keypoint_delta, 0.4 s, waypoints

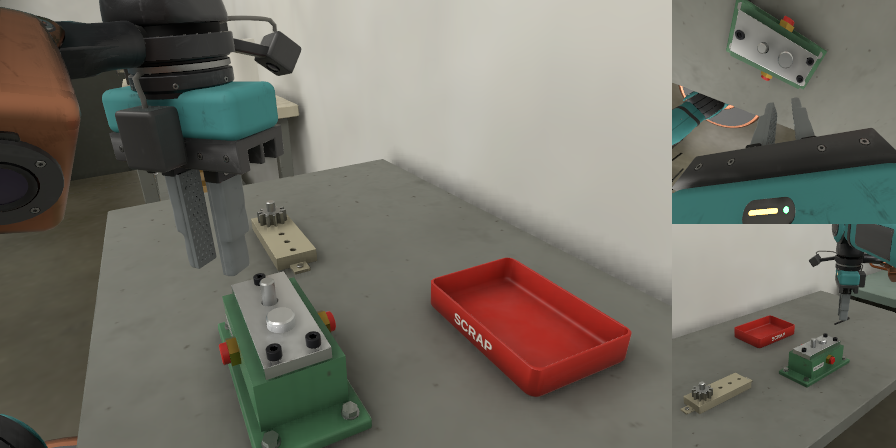R -100 155 301, 0 100 -1, 89 0 -47, 22. Camera 323, -3 42 91, 100 7 0

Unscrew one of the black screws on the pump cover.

R511513594525501522476501480
